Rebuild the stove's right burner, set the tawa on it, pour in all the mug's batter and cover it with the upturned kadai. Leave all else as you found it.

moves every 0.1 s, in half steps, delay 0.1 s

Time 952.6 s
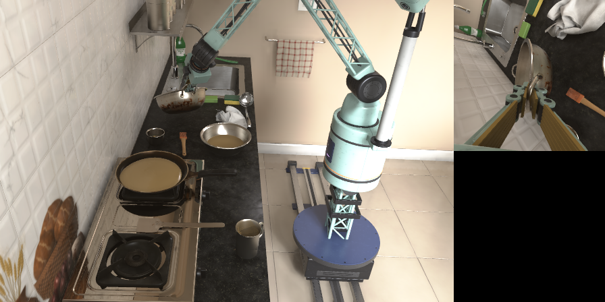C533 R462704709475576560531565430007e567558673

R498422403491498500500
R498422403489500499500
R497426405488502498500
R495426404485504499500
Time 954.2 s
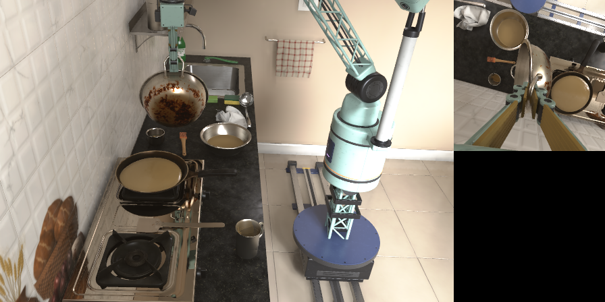C533 R455644622500600495508495400007e567560660

R487440395463518501500
R487444390461520501500
R484450391461520501500
R481462387460520503500
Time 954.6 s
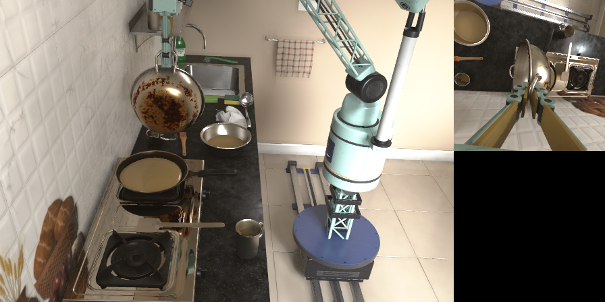C533 R451632598497595468494468405007e566562660

R481476385459520505500
R482494386459518505500
R482512390460518506500
R482530399463518505500
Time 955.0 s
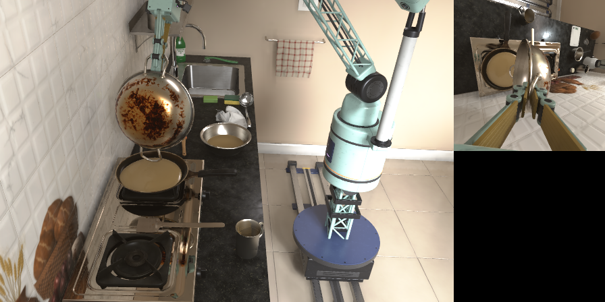C533 R446630573486581443484441421007e570559659

R486536413468514505500
R491530441476510503500
R498520467487506500500
R501508485494502499500
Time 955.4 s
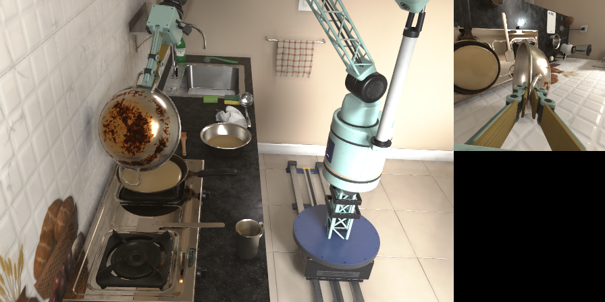C533 R443636560478570432480428433007e571558657

hold
R501500498489498503500
R504498502486498504500
R503498504
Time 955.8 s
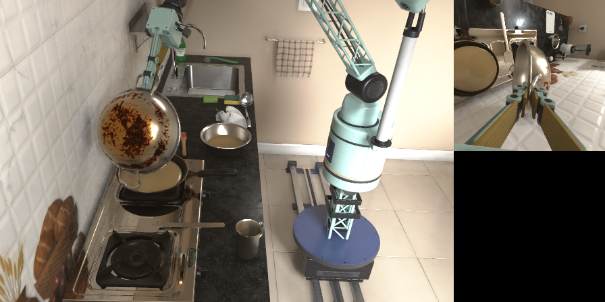C533 R443636558478568430481427435007e571559657

hold
R502496501
R502510505489500503500
R504526514484500505500
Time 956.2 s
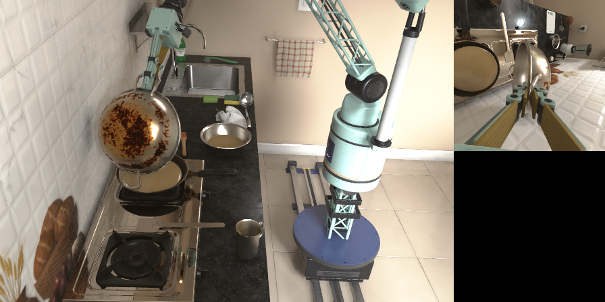C533 R443638559478568430481427435007e571558657

R503552529485500503500
R503568540487500502500
R503580545487498502500
R506582544486498501500
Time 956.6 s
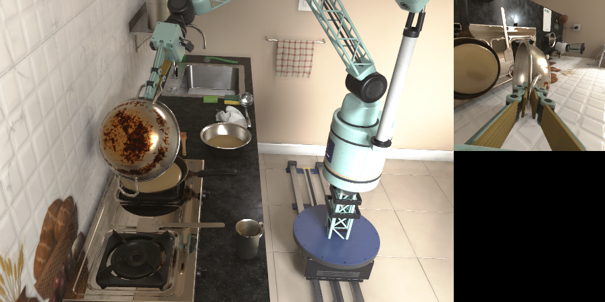C533 R444652566476561424483421442007e570558662

R507578549482498504500
R509576555477500505500
R516570563469500506500
R520568568464496508500
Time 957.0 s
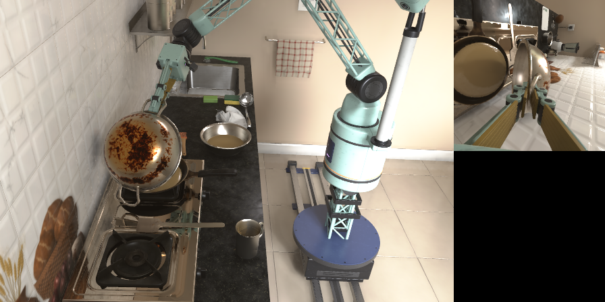C533 R446670577472548417486413454007e564562668

R519568565461496509500
R517572561460496510500
R517572552462498511500
R514574546463498509500
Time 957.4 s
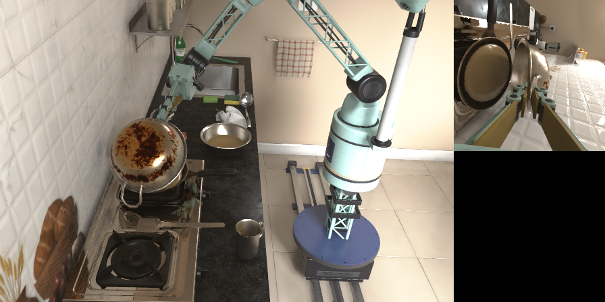C533 R450686591470525408494403476008e549574677

R511572538463496509500
R510572533466496509500
R507564524468498508500
R507558517471500507500
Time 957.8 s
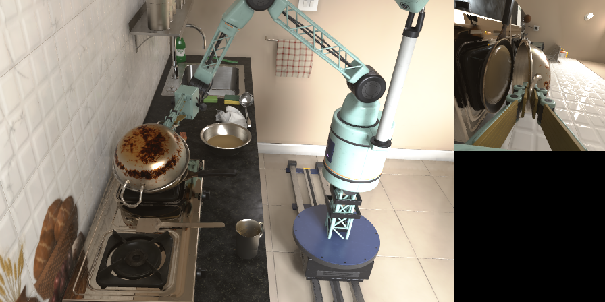C533 R452701598470502405500400497007e532595682

R505554512476500507500
R506550510478498506500
R505540507482498504500
R503526506493500501522
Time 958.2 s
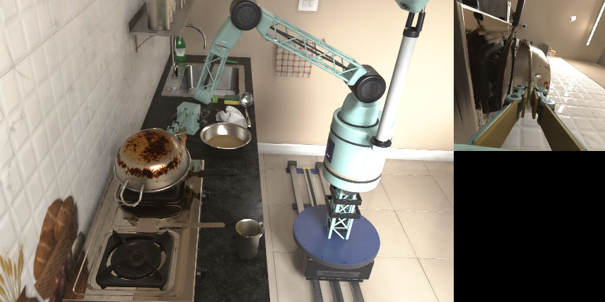C533 R452712600471487405504401512007e521614683

R503510504
R502502501
hold
hold
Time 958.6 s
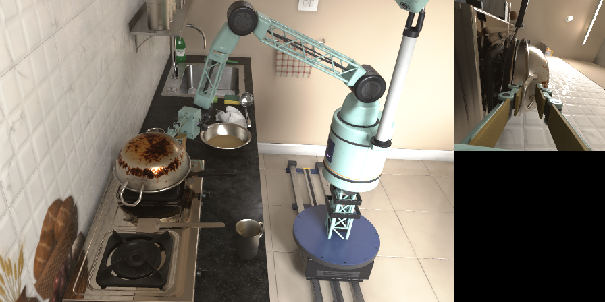C533 R453714601471487405504401513030e520615683

hold
R500500500503500499508
R502506501505500498500
R503516504508500498500
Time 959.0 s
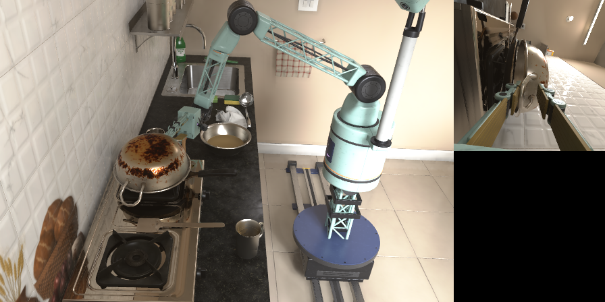C533 R453714601471489405504401511039e521614683

R504528505514500496500
R504538505519500494500
R503536499519500494500
R498532495517500493500
